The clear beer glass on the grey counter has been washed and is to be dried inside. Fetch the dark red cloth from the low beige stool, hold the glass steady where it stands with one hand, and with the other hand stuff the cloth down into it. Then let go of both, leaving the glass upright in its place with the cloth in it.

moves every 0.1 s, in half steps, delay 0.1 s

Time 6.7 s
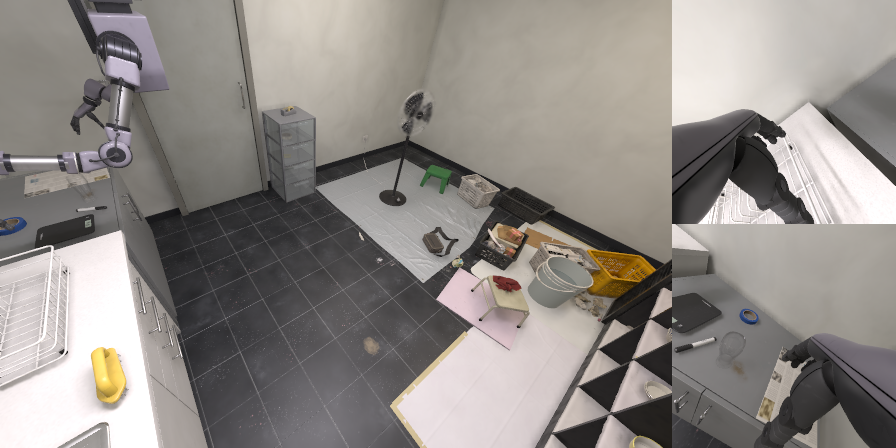C541 R171653600500600500419500441096t515488623i526605624m505606625r484606622l460602603e224579685 L230654396500600500581500559096t515512623i526395624m505394625r484394622l460398603e301619470

hold
B499500500
B495502501
B490504501
B484506502
B479507502
B474509503
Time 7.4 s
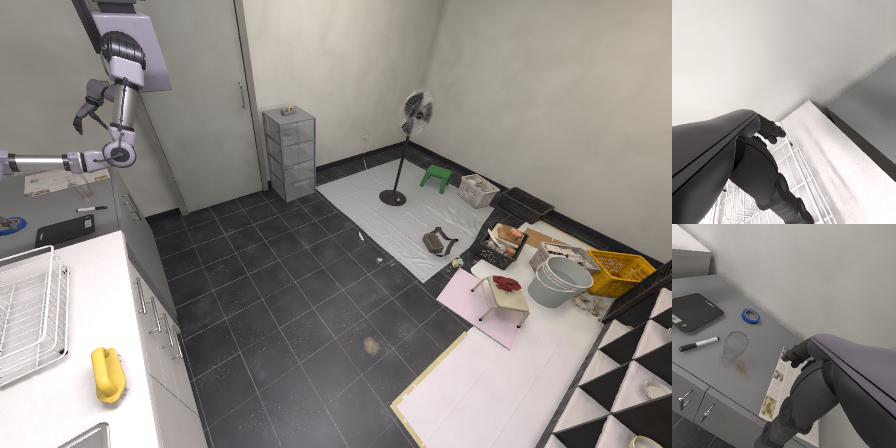C541 R177653602500600500419500441096t515488623i526605624m505606625r484606622l460602603e230579687 L237653397500600500581500559096t515512623i526395624m505394625r484394622l460398603e308619472

B470511504
B466512504
B460514505
B456516505
B452517506
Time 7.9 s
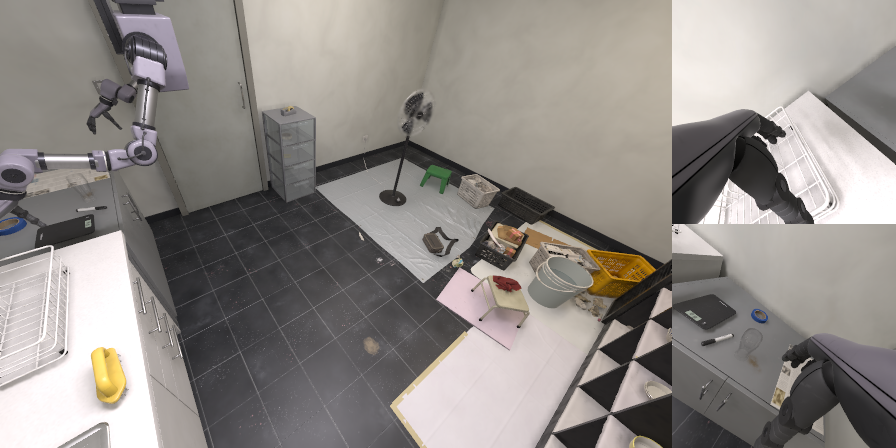C541 R194653605500600500420500440096t515488623i526605624m505606625r484606622l460602603e248579692 L256653402500600500580500560096t515512623i526395624m505394625r484394622l460398603e329619478

B448518506
B445520506
B441521507
B439522507
B436522507
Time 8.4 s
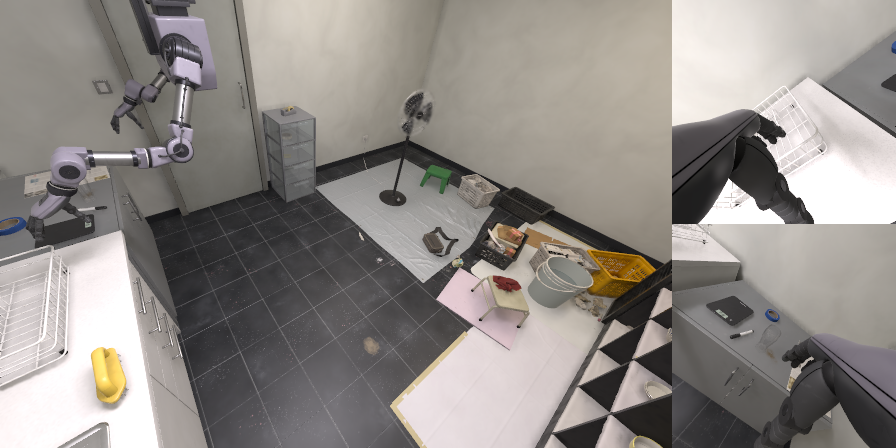C541 R223653612500600500422500438096t515488623i526605624m505606625r484606622l460602603e275579700 L290653410500600500578500562096t515512623i526395624m505394625r484394622l460398603e362619488

B435523508
B432524508
B431524508
B429525508
B429525509
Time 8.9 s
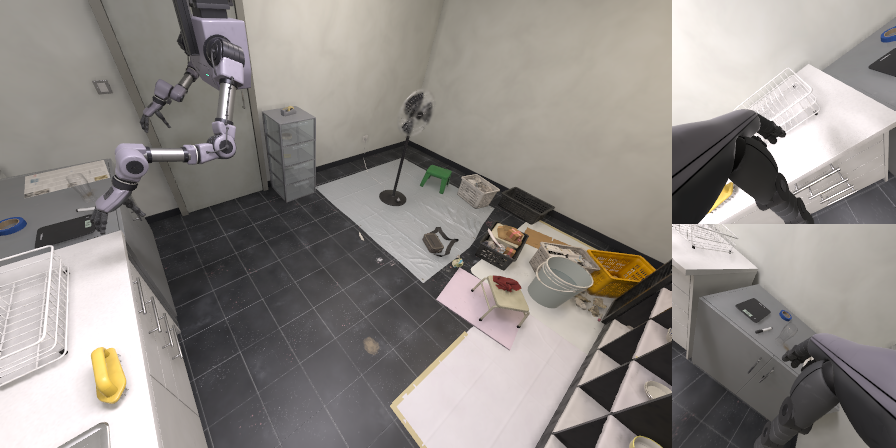C541 R262653622500600500424500435096t515488623i526605624m505606625r484606622l460602603e308579711 L335654423500600500576500565096t515512623i526395624m505394625r484394622l460398603e401619502

B429525509
B429525508
B429525508
B430525508
B430525508
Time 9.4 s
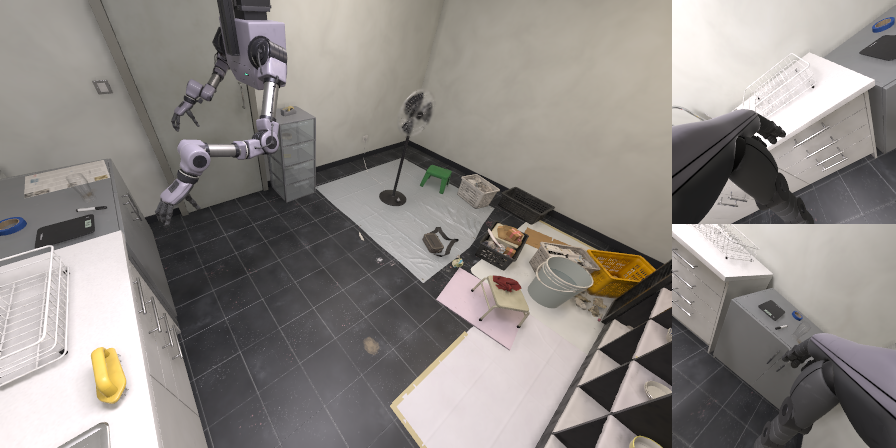C541 R298653633500600500426500433096t515488623i526605624m505606625r484606622l460602603e342579723 L378653436500600500574500567096t515512623i526395624m505394625r484394622l460398603e442619517

B431524508
B434523508
B436523508
B438522507
B440521507
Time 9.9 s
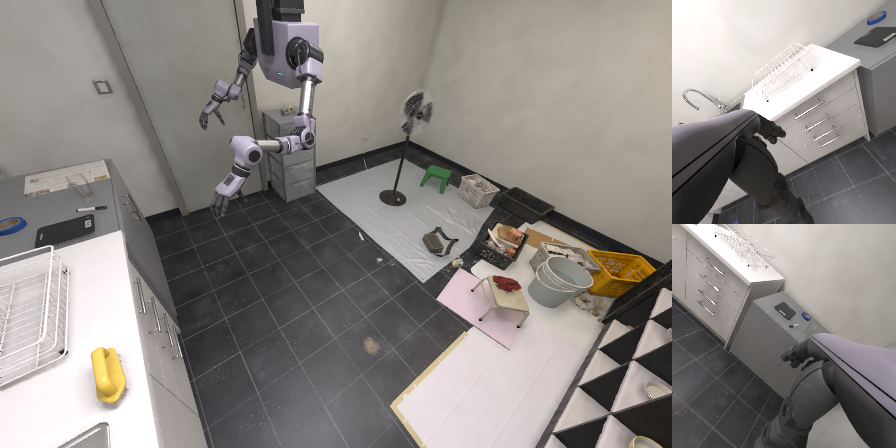C541 R332653644500600500428500431096t515488623i526605624m505606625r484606622l460602603e374579735 L418653449500600500572500569096t515512623i526395624m505394625r484394622l460398603e479619532

B445519507
B448518507
B452517506
B456516505
B459515504
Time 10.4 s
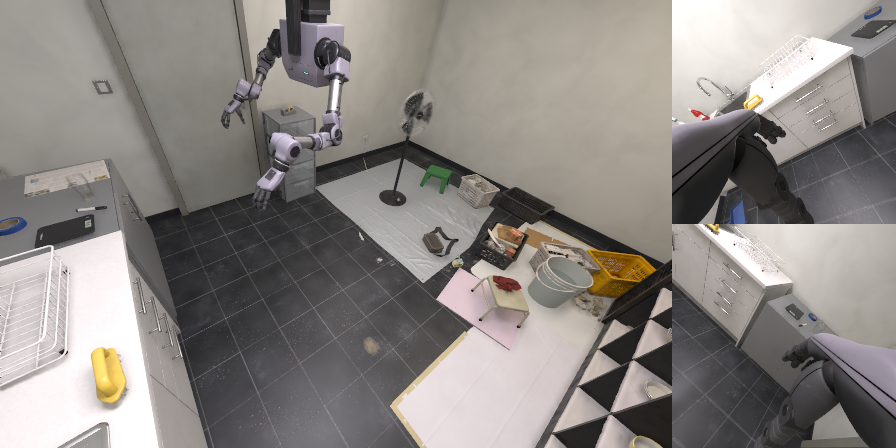C541 R358653653500600500429500429096t515488623i526605624m505606625r484606622l460602603e397579745 L448653460500600500571500571096t515512623i526395624m505394625r484394622l460398603e507619545

B464513504
B469511504
B474509503
B479507502
B483506502
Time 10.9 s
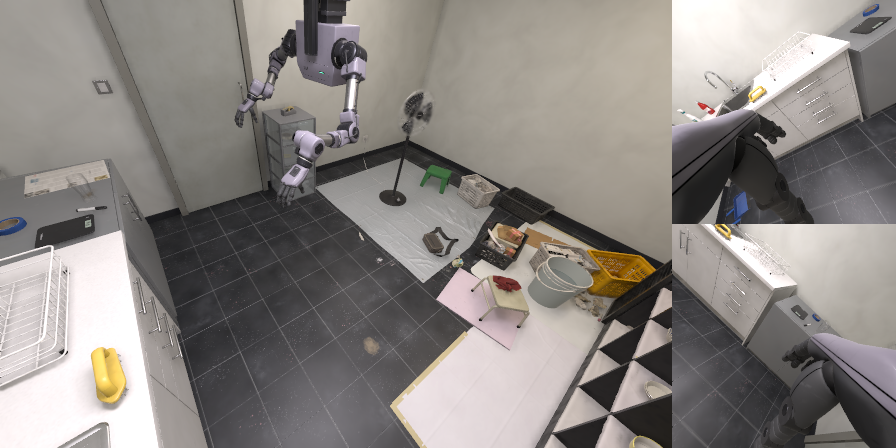C541 R372653659500600500430500428096t515488623i526605624m505606625r484606622l460602603e411579752 L465654467500600500570500571096t515512623i526395624m505394625r484394622l460398603e524619553

B489504502
B494502501
B498502500
B497503501
B493506502
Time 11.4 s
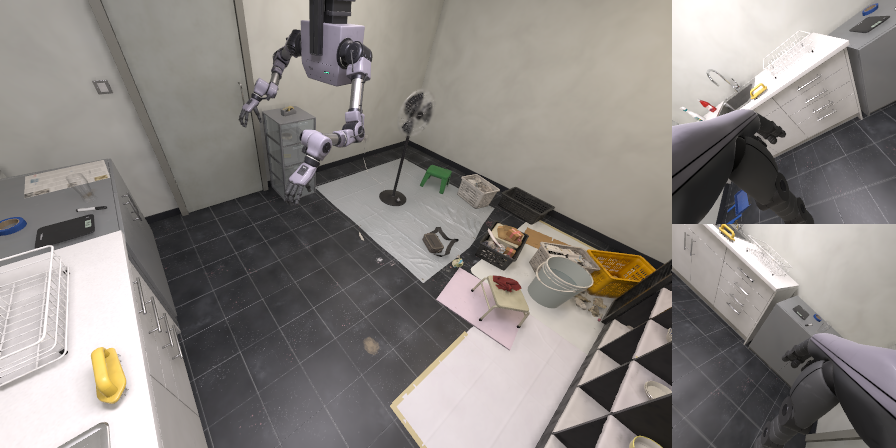C541 R376653660500600500431500428096t515488623i526605624m505606625r484606622l460602603e414579753 L469654469500600500570500572096t515512623i526395624m505394625r484394622l460398603e528619554

B489510503
B485514504
B481517505
B477520506
B474523507
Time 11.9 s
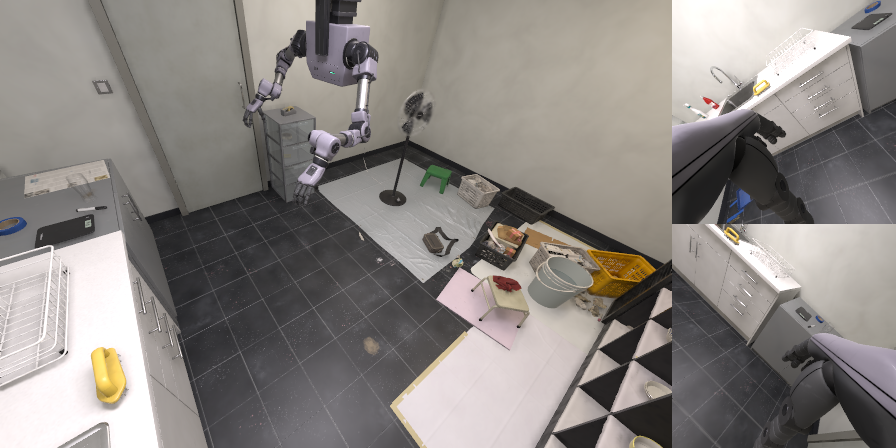C541 R386653659500600500432500427096t515488623i526605624m505606625r484606622l460602603e424579752 L482653469500600500569500573096t515512623i526395624m505394625r484394622l460398603e540619555

B470526508
B467529509
B465532510
B462535511
B458537511
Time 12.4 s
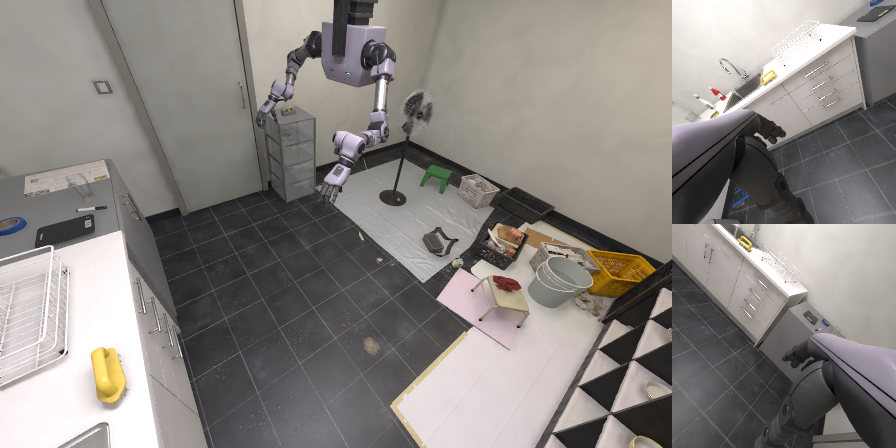C541 R408653657500600500434500425096t515488623i526605624m505606625r484606622l460602603e444579751 L510654470500600500566500575096t515512623i526395624m505394625r484394622l460398603e567619559

B456539512
B453542513
B452543513
B449545513
B448546514
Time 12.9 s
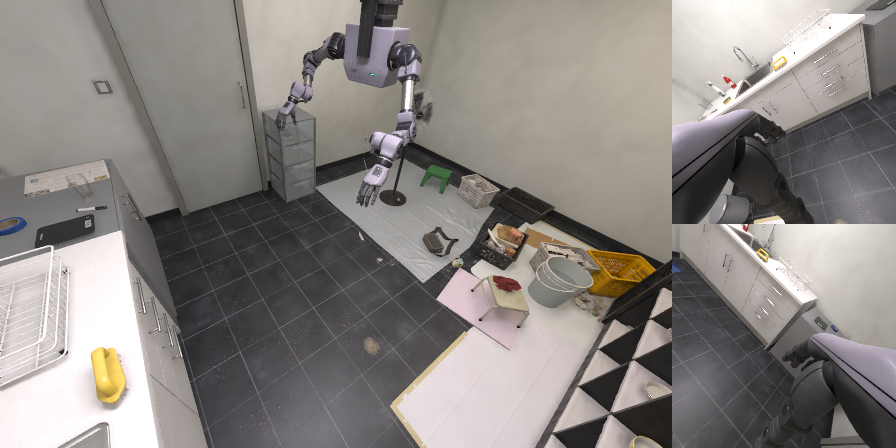C541 R441653656500600500438500422096t515488623i526605624m505606625r484606622l460602603e473579752 L551653474500600500563500578096t515512623i526395624m505394625r484394622l460398603e605619565

B447547515
B445549515
B444549515
B444549515
B444550516
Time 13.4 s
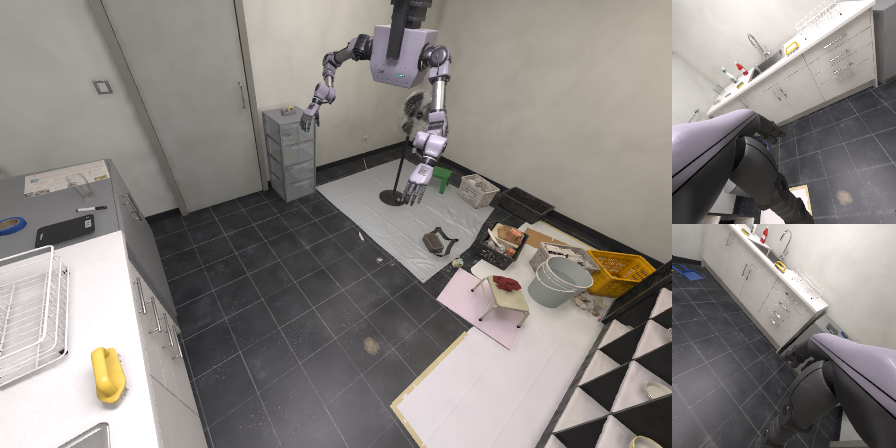C541 R483653657500600500442500418096t515488623i526605624m505606625r484606622l460602603e506579754 L605654482500600500558500582096t515512623i526395624m505394625r484394622l460398603e648619575

B442551516
B442551516
B444550515
B443550515
B445548515
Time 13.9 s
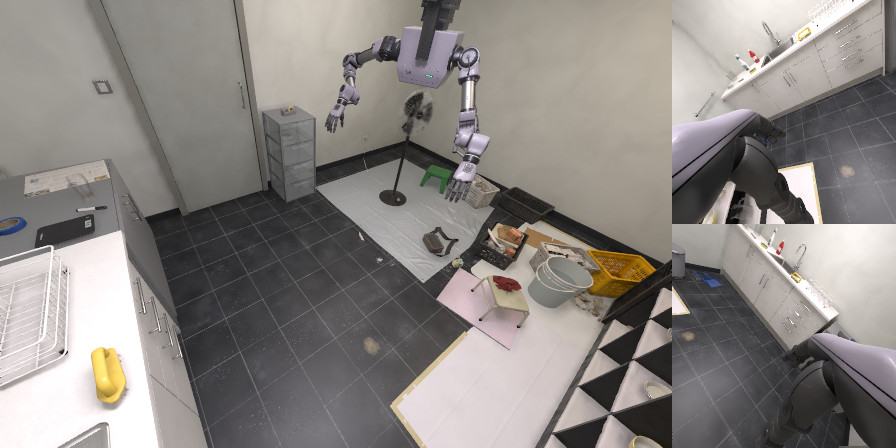C541 R523654659500600500447500415096t515488623i526605624m505606625r484606622l460602603e540579758 L655653492500600500553500585096t515512623i526395624m505394625r484394622l460398603e693619587

B445549515
B447548515
B449545514
B450544514
B453542513
